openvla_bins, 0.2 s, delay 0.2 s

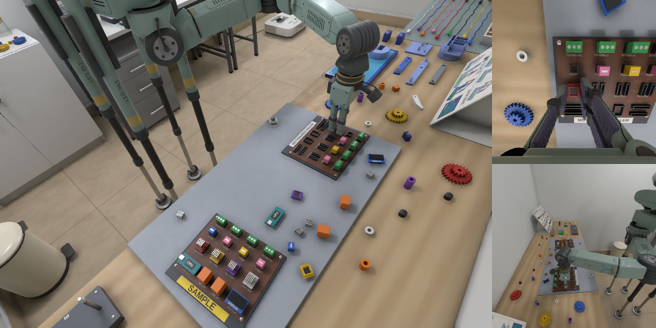R 273 -116 769, 10 65 75, -65 62 -45, 21. Base. Camera 570, -10 -65 -75

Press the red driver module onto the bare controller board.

128 128 128 128 128 128 77 128 128 128
